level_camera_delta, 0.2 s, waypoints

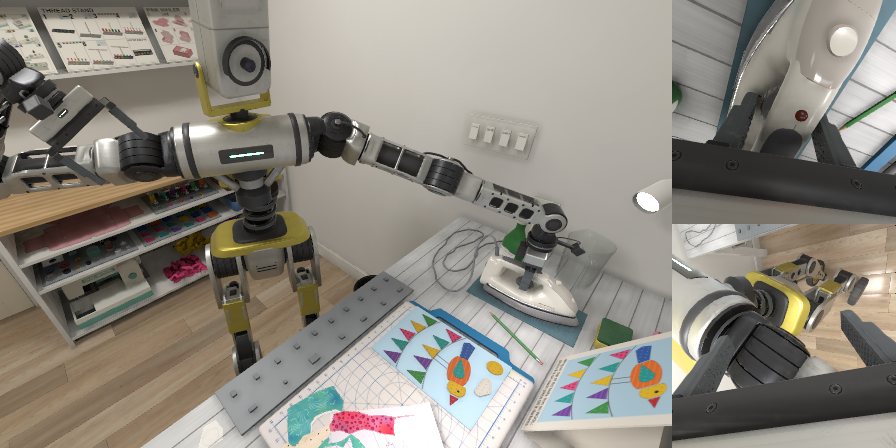R -431 225 605, 50 83 24, -54 51 -67, 110. L 535 649 690, 0 100 0, -58 0 -81, 55. Base. Camera 1489, -1 54 84, 100 2 0

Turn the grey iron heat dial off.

R500500500 L499500500500483500500 B500500500
